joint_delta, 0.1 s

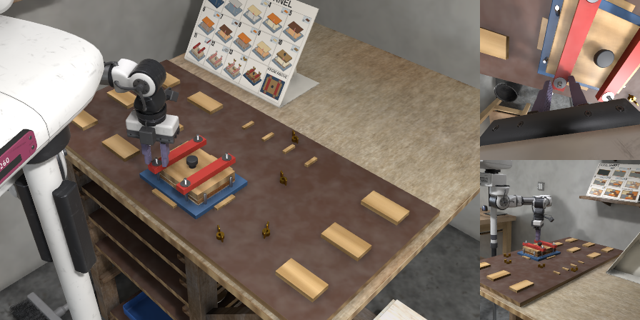R joints -56 90 85 140 -93 -93 -91, 546 -75 968, 0 0 -100, 13 -99 0, 32. Torso joints 686. Base. Camera -378 -644 1837, 72 28 -63, 36 -93 0

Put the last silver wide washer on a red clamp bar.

R501504487499487495499500
